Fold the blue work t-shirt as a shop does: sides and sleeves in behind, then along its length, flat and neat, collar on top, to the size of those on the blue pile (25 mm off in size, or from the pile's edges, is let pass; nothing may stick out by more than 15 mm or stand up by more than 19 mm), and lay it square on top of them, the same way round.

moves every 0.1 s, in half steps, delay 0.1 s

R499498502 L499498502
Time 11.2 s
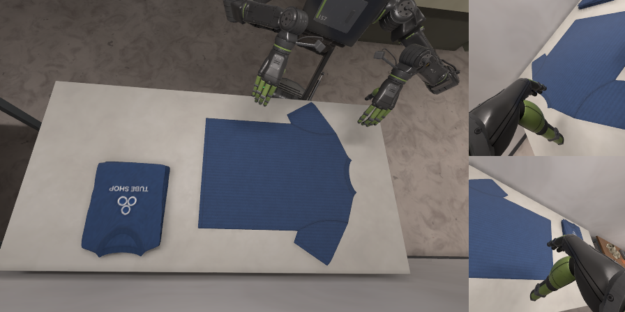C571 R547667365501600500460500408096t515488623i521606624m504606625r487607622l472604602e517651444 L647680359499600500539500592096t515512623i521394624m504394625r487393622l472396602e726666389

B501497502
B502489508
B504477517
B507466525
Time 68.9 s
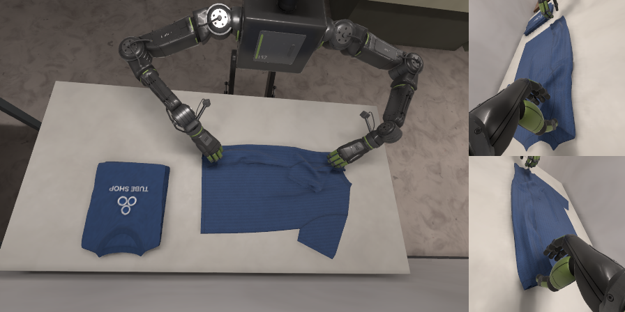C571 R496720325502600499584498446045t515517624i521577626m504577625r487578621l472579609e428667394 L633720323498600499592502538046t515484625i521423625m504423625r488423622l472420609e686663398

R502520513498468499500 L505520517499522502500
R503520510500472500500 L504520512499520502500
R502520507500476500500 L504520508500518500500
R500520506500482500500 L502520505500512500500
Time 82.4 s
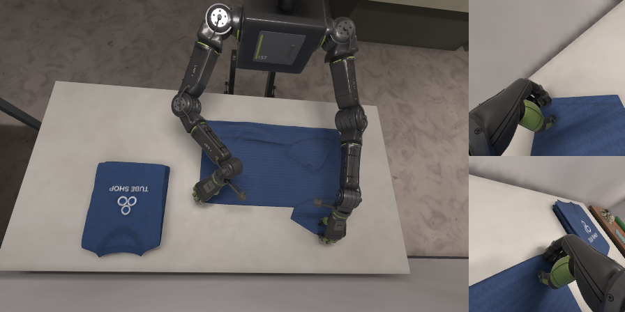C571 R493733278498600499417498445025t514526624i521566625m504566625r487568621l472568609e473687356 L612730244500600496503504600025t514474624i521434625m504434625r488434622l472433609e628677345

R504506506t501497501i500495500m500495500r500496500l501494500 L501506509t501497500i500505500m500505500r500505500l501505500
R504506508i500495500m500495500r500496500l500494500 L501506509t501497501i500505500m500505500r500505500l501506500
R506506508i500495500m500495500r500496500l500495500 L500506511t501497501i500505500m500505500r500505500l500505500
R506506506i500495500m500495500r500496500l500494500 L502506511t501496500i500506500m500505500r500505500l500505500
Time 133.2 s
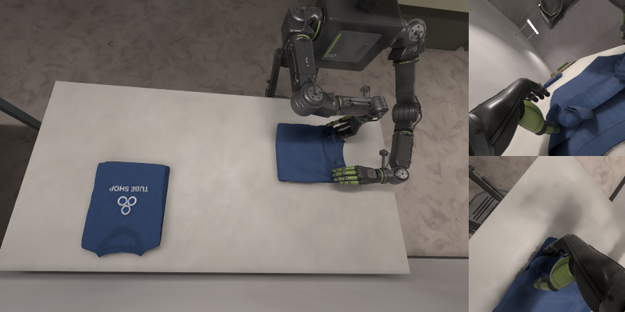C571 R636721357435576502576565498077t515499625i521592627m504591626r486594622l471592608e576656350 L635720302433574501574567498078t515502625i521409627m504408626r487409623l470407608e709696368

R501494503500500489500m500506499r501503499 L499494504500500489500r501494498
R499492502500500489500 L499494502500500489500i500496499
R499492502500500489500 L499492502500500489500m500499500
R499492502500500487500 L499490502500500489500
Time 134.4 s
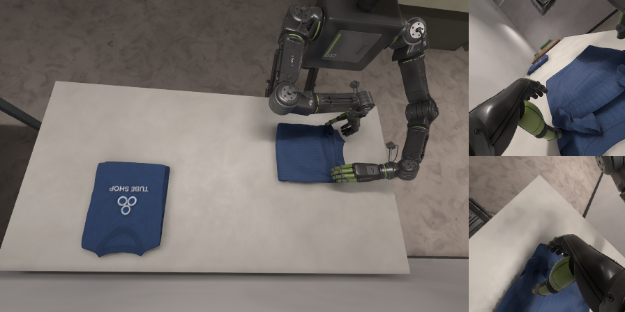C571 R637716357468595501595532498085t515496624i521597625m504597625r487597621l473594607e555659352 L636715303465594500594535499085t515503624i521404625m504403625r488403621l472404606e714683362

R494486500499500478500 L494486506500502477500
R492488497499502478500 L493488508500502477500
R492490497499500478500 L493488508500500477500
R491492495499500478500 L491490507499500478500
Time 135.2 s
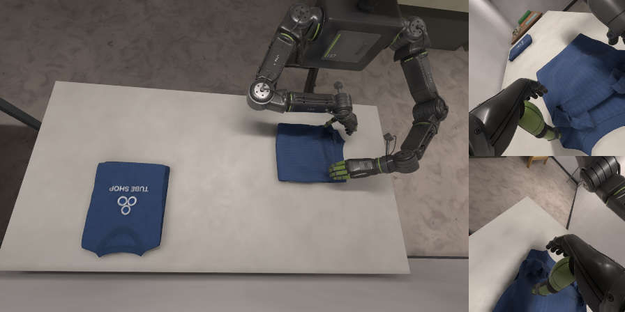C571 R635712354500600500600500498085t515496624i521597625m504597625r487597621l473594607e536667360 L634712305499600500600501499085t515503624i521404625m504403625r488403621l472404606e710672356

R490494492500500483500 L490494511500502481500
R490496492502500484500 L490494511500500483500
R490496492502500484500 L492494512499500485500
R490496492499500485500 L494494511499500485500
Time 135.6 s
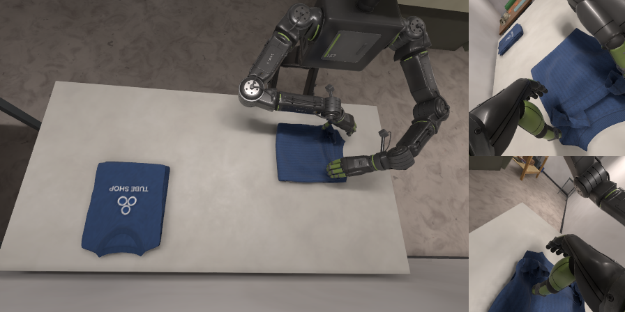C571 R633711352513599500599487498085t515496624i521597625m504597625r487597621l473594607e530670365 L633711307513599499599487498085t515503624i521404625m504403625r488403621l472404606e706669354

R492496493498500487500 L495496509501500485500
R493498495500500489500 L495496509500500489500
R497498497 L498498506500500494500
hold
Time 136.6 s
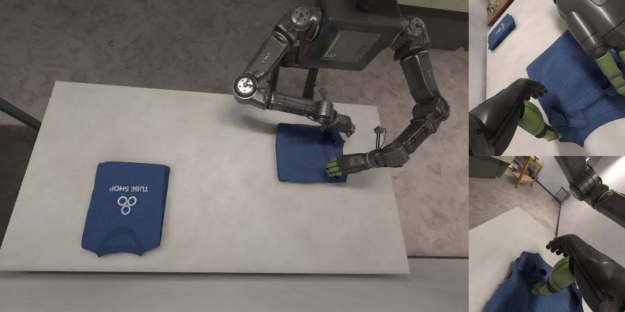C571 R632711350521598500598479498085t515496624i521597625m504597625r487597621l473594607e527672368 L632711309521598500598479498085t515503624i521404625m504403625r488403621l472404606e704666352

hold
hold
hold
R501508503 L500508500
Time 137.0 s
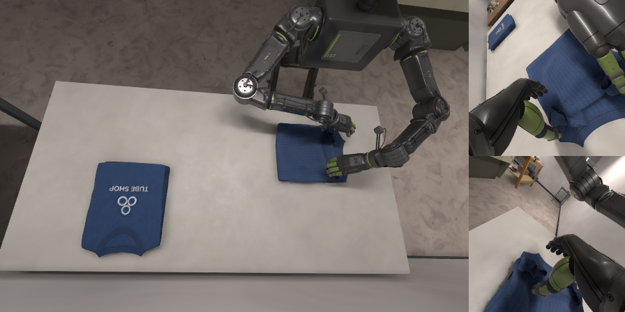C571 R632711350521598500598479498085t515496624i521597625m504597625r487597621l473594607e527672368 L632711309521598500598479498085t515503624i521404625m504403625r488403621l472404606e704666352

R502518501 L498518499e497502501
R504520501 L500522500
R504518501 L501520498
R503518503 L503520499
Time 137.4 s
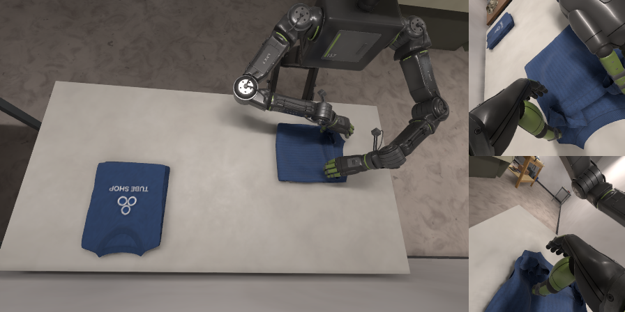C571 R633716350521598500598479498085t515496624i521597625m504597625r487597621l473594607e527674369 L632715308521598500598479498085t515503624i521404625m504403625r488403621l472404606e703668353

R504516501 L504518501
R506514502 L506516502
R509514503 L508514501
R512514502 L510514501
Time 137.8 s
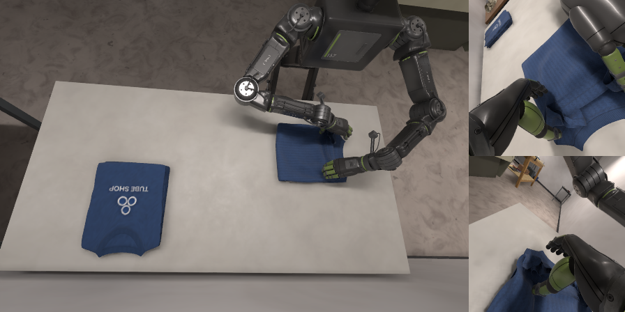C571 R634719351521598500598479498085t515496624i521597625m504597625r487597621l473594607e528677369 L633719307521598500598479498085t515503624i521404625m504403625r488403621l472404606e703670353

R515512501 L514514503
R516508502 L516510503
R516506502 L516506502
R516504502 L515502501
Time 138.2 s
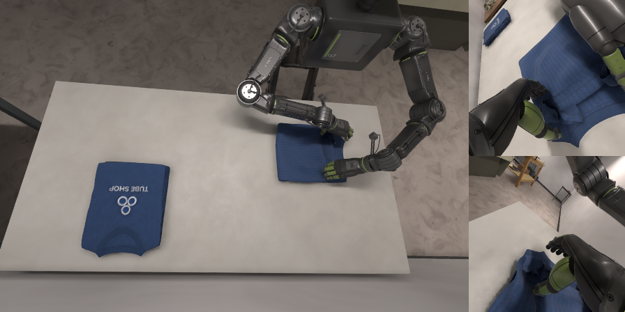C571 R637722350521598500598479498085t515496624i521597625m504597625r487597621l473594607e531678367 L636722307521598500598479498085t515503624i521404625m504403625r488403621l472404606e706671354

R516502502 L515500501
R516500503 L518498502
R518498504 L518498502
R520498503e517498489 L518498502
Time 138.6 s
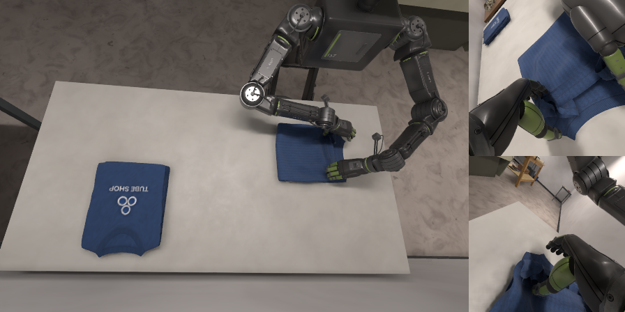C571 R641722350521598500598479498085t515496624i521597625m504597625r487597621l473594607e535679366 L640723307521598500598479498085t515503624i521404625m504403625r488403621l472404606e708671355

R520500503e517498489 L518498502
R520500503 L520498503
R518498502 L520498503
R520498503 L518498502
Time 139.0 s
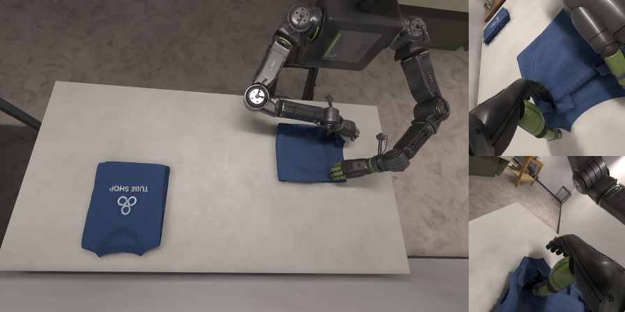C571 R645723351521598500598479498085t515496624i521597625m504597625r487597621l473594607e539679364 L644723307521598500598479498085t515503624i521404625m504403625r488403621l472404606e711672356

R520498503 L519498500
R518498502 L519498500
R518500502 L518498502
R518500502 L518498502
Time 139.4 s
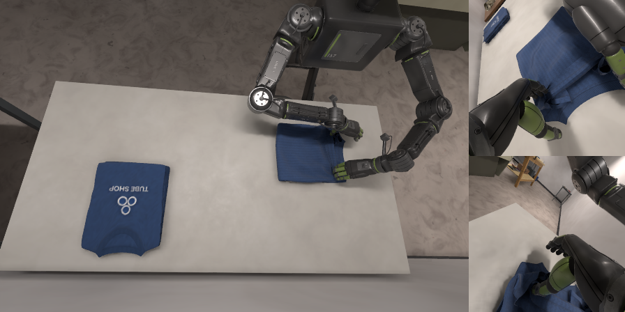C571 R650723351521598500598479498085t515496624i521597625m504597625r487597621l473594607e543680362 L648723307521598500598479498085t515503624i521404625m504403625r488403621l472404606e714672358

R518500504501500498500 L519498500
R518500502 L519498500499500497500
R518500502 L519500500
R518498504498500499500 L517500500
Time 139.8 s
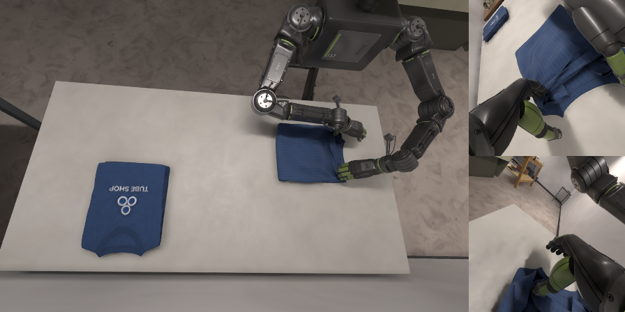C571 R654723351521598500598479498085t515496624i521597625m504597625r487597621l473594607e546681361 L653723307522598499598478498085t515503624i521404625m504403625r488403621l472404606e717672359

R516500503 L516500502
R516500503501500498500 L516498502
R516500502 L516498502501500498500
R516498502 L517498500e506490500
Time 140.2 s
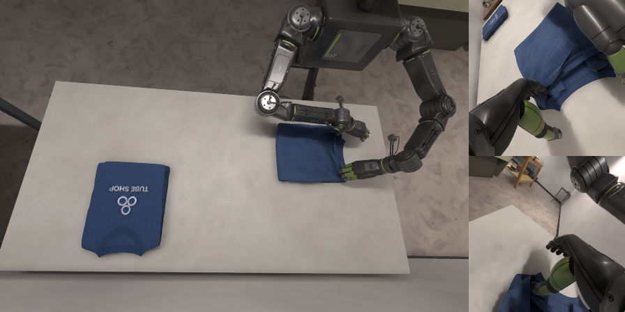C571 R658724351522598500598478498085t515496624i521597625m504597625r487597621l473594607e550682360 L656723307522598500598478498085t515503624i521404625m504403625r488403621l472404606e719672360

R516496503499500497500 L517498500
R514494503 L515494501
R515490501 L514490503501500498500
R515484501 L515484501
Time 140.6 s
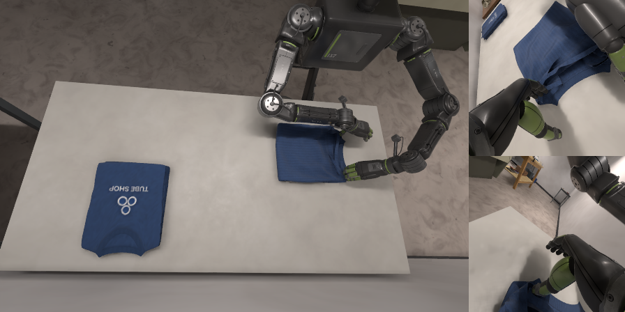C571 R661723351523597500597477498085t515496624i521597625m504597625r487597621l473594607e553683359 L660722307523597500597477498085t515503624i521404625m504403625r488403621l472404606e721670361

R514482503501500498500 L513480500499500497500
R514480503 L512478502
R512480502499500497500 L512478502
R506486502
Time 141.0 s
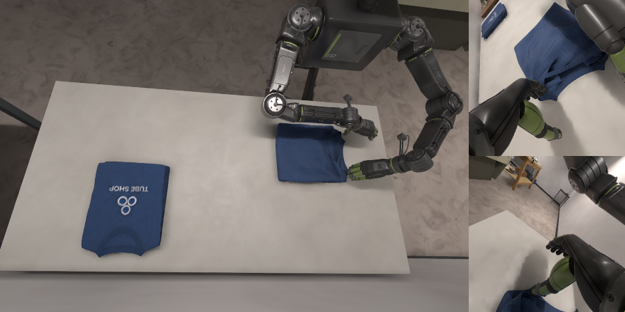C571 R665719351524597500597476498085t515496624i521597625m504597625r487597621l473594607e556681358 L664718306524597499597476498085t515503624i521404625m504403625r488403621l472404606e723668361

L499494502
hold
hold
L499498502
hold
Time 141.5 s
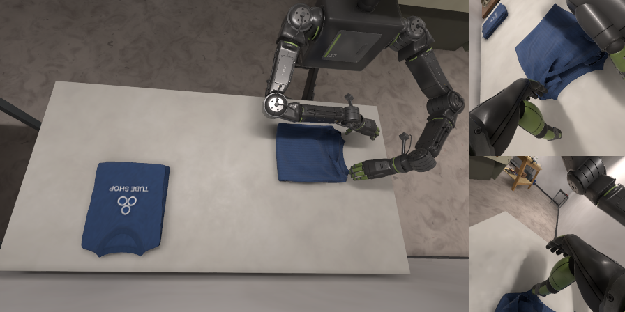C571 R665719351524597500597476498085t515496624i521597625m504597625r487597621l473594607e556681358 L664718306524597499597476498085t515503624i521404625m504403625r488403621l472404606e723668361

R497498501
L499498502
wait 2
R472492501499500502500 L495492502
R444488502501500504500 L490488505
R430488501501502504500e439478510 L484484509502500501500
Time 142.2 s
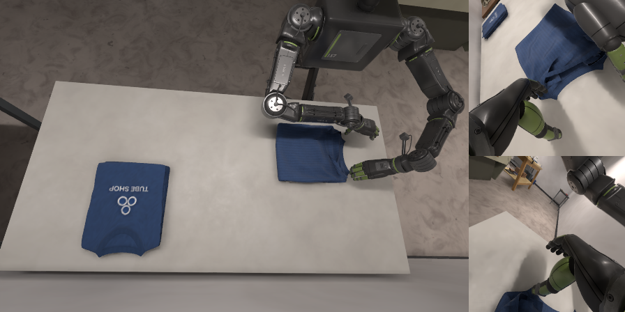C571 R661718351523597499597477498085t515496624i521597625m504597625r487597621l473594607e550680359 L664717306524597499597476498085t515503624i521404625m504403625r488403621l472404606e722667361

R425490501501502504500 L483484511
R421490502500502506500 L483486513502500501500
R417490500500500506500 L482488515502500501500
R416490498500500506500 L479486518504498501500
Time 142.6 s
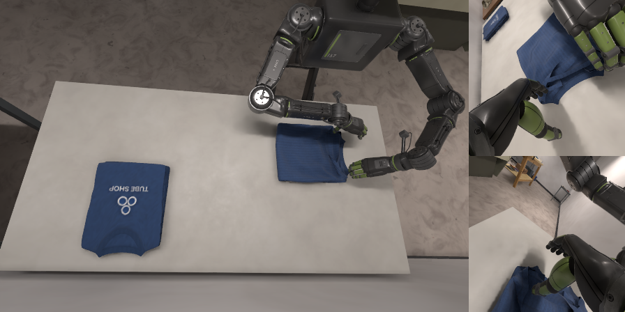C571 R644716351519598499598480497085t515496624i521597625m504597625r487597621l473594607e536675363 L660715309523597501597477498085t515503624i521404625m504403625r488403621l472404606e722667360

R417492496502502507500 L476488519
R417496494502502507500 L476490521501500503500
R420496493499502508500 L474492525501500503500
R425498490499502508500 L474494527503500503500
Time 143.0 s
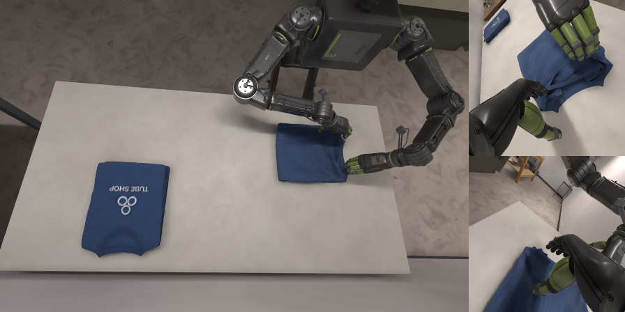C571 R626715349515599499599485495085t515496624i521597625m504597625r487597621l473594607e522672372 L655713313522598503598478498085t515503624i521404625m504403625r488403621l472404606e721667360

R430498488501502509500 L471496528504500501500
R434502483502502507500e464482530 L466500535504498501500
R437506480500504506500e468486529 L463504544504498501500
R442510479500504506500e474490527 L461508552504500499500
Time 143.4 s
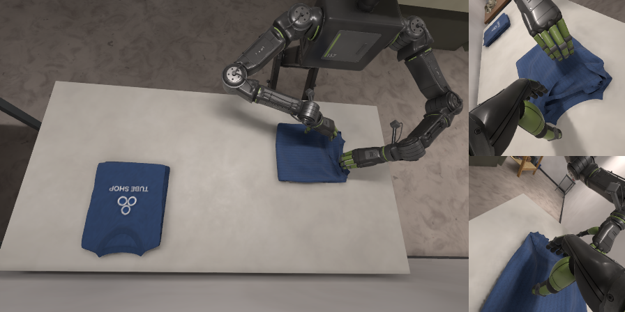C571 R610715346510600499599490494085t515496624i521597625m504597625r487597621l473594607e514668379 L648713320521598506598479499085t515503624i521404625m504403625r488403621l472404606e720668360

R445516481500504506500 L461510556504500499500
R454520481500504506500 L465512551
R463520485501504504500 L471514545504498501500
R478520490501502504500 L485514531
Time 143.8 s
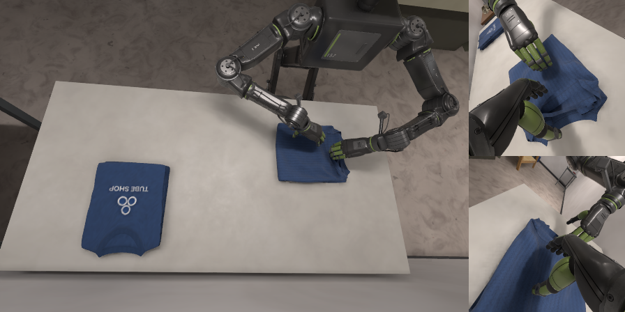C571 R598719342506600499599494491085t515496624i521597625m504597625r487597621l473594607e510668384 L640716331521597508598479498085t515503624i521404625m504403625r488403621l472404606e719671360

R491522497501502504500 L496514518502500501500
R496522499 L501514509
R500522500 L502514505e502500501
R499524502 L505512504
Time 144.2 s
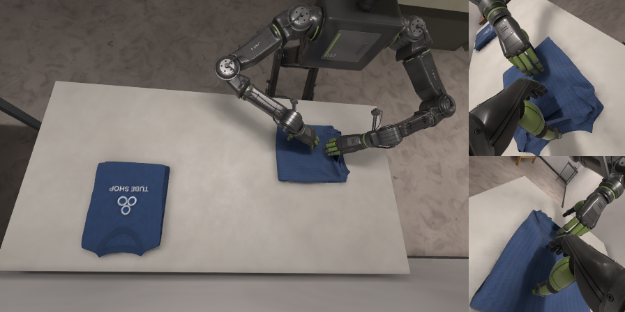C571 R596724341504600500599496489085t515496624i521597625m504597625r487597621l473594607e510669384 L638719334521597510598479498085t515503624i521404625m504403625r488403621l472404606e719672360

R499524502499500502500 L506510502
R502522501 L503512503
R502518501 L504510501
R501510503
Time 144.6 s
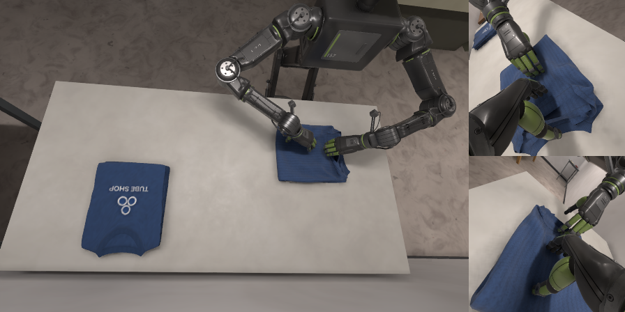C571 R595730340503600500599497489085t515496624i521597625m504597625r487597621l473594607e511672384 L639722335521597510598479498085t515503624i521404625m504403625r488403621l472404606e720673361

L502500501
hold
Rt500501500
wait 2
R502498501
R504498501
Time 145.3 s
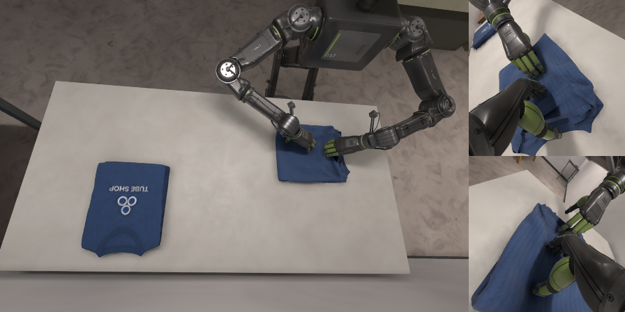C571 R595730341503600500599497489085t515497624i521597625m504597625r487597621l473594607e511672384 L639723335521597510598479498085t515503624i521404625m504403625r488403621l472404606e720673361

hold
hold
hold
R501500503 L501502503
R501502503 L504506501498500499500
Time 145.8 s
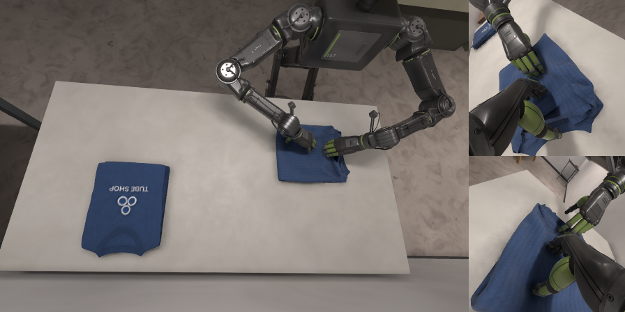C571 R596730341503600500599497489085t515496624i521597625m504597625r487597621l473594607e511672384 L639723335521597510598479498085t515503624i521404625m504403625r488403621l472404606e720673361

Rt500501501 L506508502
L506506502
R502500501 L506502502
L508500503497500501500
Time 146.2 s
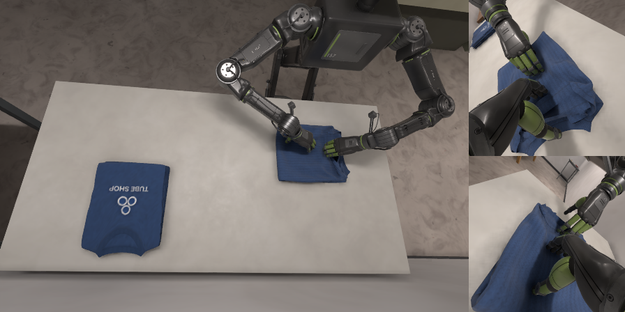C571 R596731341503600500599497489085t515496625i521597625m504597625r487597621l473595607e511672384 L640725334521597509598479498085t515503624i521404625m504403625r488403621l472404606e720674362

L510500501
R499500502t500502500i500500501 L515500501
L516500502
L518498502
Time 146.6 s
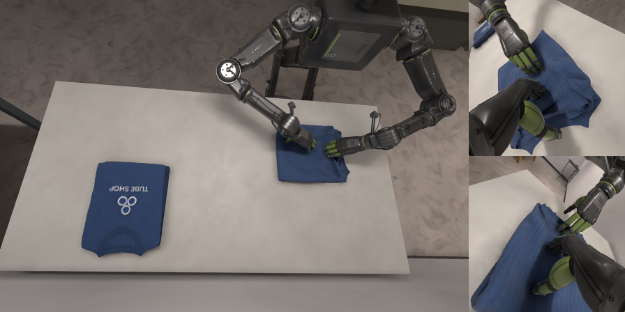C571 R596731341503600500599497489085t515497625i521597626m504597625r487597621l473595607e511672384 L643725334521598508598479499085t515503624i521404625m504403625r488403621l472404606e723674363

Ri500498500m500499500r500494500l499498501 L521498501
Rt500506501i500496500m500497500 L523500500
Rt500508501i500496500 L523500502
Rt500507501r500498500 L521498501
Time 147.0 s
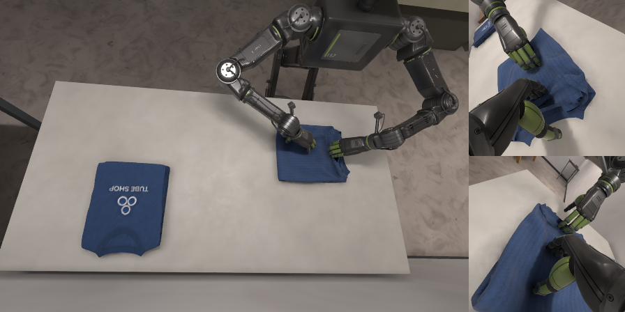C571 R596731341503600500599497489080t515499625i521594626m504595625r487592621l472593608e511672384 L648725334520598508598480499085t515503624i521404625m504403625r488403621l472404606e726674365

Rt500503500m500498500r500498500l500499500 L519498500
Rt500501500 L517500500
Rt500499500m500499500l500499500 L516500502
Ri500500499r500499500 L516500502
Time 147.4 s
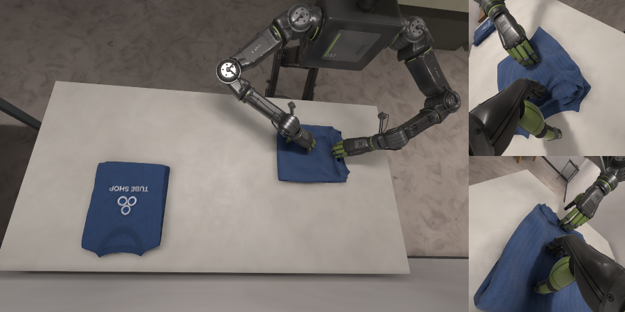C571 R596731340503600500599497489078t515500625i521593626m504594625r487590621l472592608e511672384 L651725334521598508598480499085t515503624i521404625m504403625r488403621l472404606e729674367

Rt500499500 L518500502
Ri500501500 L519500500
Rr500499500l500499501 L517500500
L516500502
